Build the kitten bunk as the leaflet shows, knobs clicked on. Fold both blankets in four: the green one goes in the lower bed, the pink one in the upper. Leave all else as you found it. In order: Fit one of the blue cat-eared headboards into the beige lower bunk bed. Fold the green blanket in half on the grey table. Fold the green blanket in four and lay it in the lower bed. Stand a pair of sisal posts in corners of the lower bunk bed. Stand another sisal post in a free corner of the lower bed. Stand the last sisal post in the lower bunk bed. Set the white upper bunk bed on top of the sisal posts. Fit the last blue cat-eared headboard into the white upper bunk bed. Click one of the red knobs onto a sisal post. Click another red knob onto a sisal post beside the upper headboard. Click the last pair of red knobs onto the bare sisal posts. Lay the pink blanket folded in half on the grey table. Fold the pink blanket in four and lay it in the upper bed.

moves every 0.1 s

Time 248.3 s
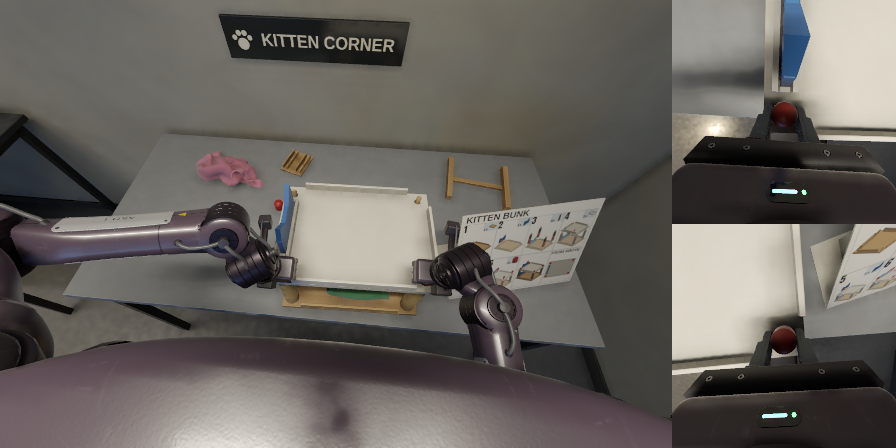C558 R555660310503596526599500489032e558619207 L466659317504594534599500488033e390574289

L501500499
L501501498
L501501498
L501502498
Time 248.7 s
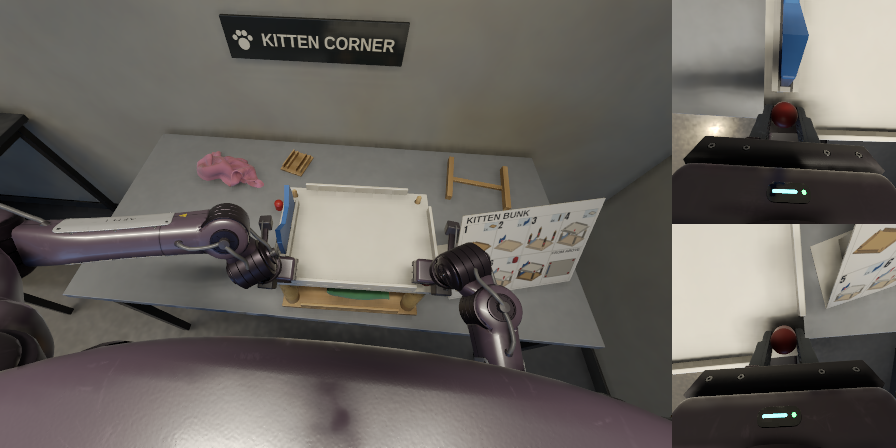C558 R555660310503596526599500489032e558619207 L466660317504594534599500488033e390574289

L501503499
hold
hold
R500503499
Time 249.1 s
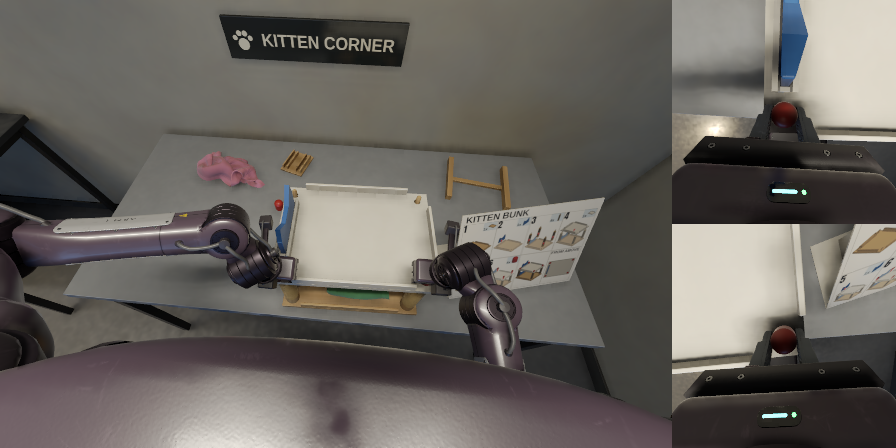C558 R555660310503596526599500489032e558619208 L466660318504594535599500488033e390574290

R500502499499500500511 L501501499499500500510
R500501499 L501500499
R500500498 L501499499
hold
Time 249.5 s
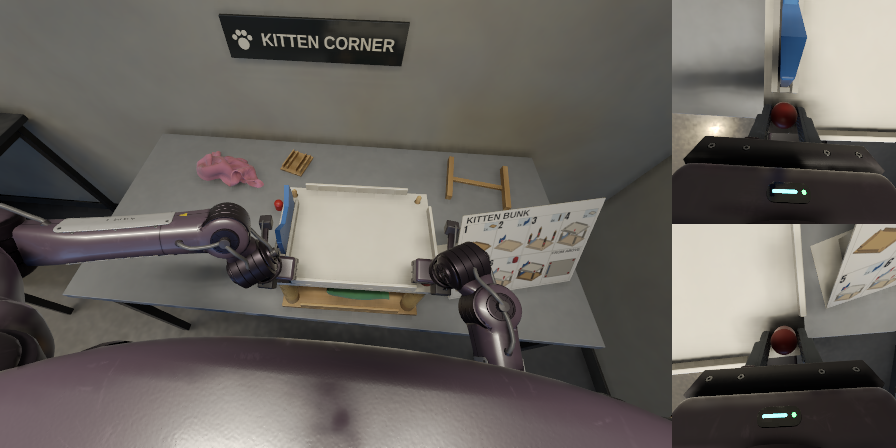C558 R555660310503597526599500489043e558619207 L466659317504594534599500488042e390574289

hold
hold
hold
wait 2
R501499499 L500497499
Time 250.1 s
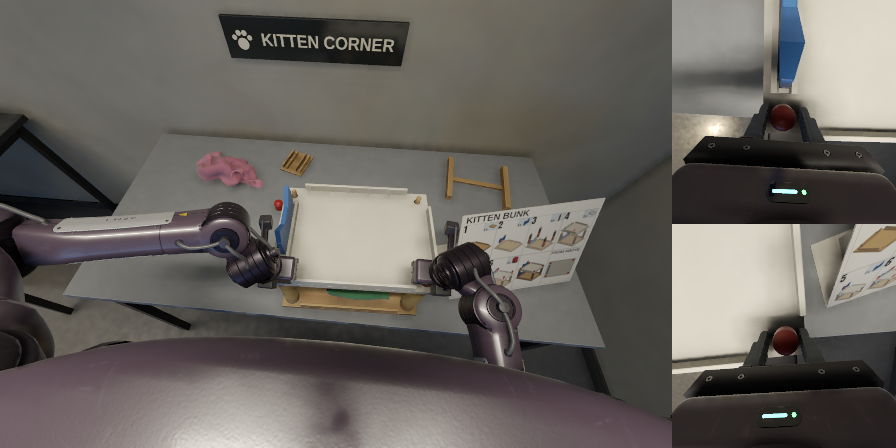C558 R555660310503597525599500489043e558619207 L466660317504594534599500488043e390574289

R501498499 L500494499
R500498499 L500489499
R500497499501500500500 L500484498
R501496499 L500479498
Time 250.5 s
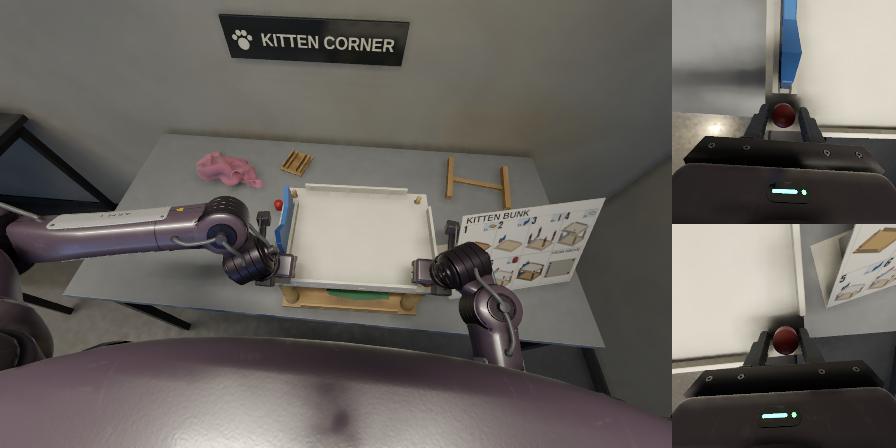C558 R555659310503597526599500489043e557619207 L466655317504594534599500488043e389573290

R501496499 L499477498
R500496499 L497478499501503500500
R500494499501500500500 L495482499501506500500
R500493499 L492489500500510501500
